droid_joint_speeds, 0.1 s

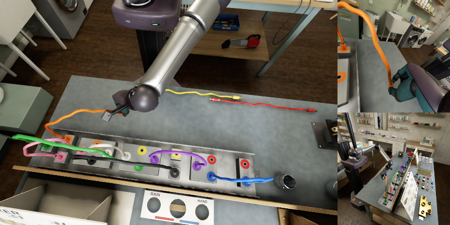R joints -54 83 -68 86 40 73 123, 516 4 939, 16 -15 -98, -69 -73 0, 2, tips 15 36 124, 17 60 125, 7 45 62, -10 43 56, -22 42 51. Torso joints 803. Base. Camera 751 219 1506, -41 -5 -91, -13 99 1

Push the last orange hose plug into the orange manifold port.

[-0.12, 0.30, -0.21, 0.01, -0.03, -0.57, 0.26, 1.00, 0.000, 0.000, 0.000, 0.000, 0.000, 0.000, 0.000, 0.000, 0.000, 0.000, 0.000, 0.000, 0.000, 0.000, 0.000, 0.000, 0.000, 0.000, 0.00]
